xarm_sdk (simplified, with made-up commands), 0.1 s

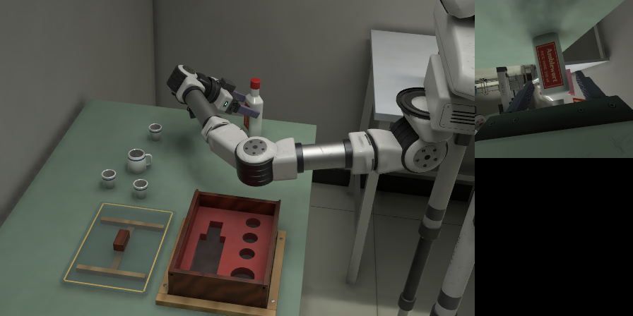R 656 -302 93, -74 -46 -50, 53 -85 0, 82. Base. Camera 494 1234 993, 10 -81 -57, -99 -15 5
arm.set_servo_cartesian([656.1, -301.5, 93.4, 179.6, 60.0, 31.4])
arm.set_gripper_position(634)
base.move(0.0, 0.0, 0.0)

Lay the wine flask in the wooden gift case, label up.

arm.set_servo_cartesian([656.3, -301.4, 93.6, 179.6, 60.0, 31.4])
arm.set_gripper_position(355)
base.move(-0.1, -0.1, 0.0)
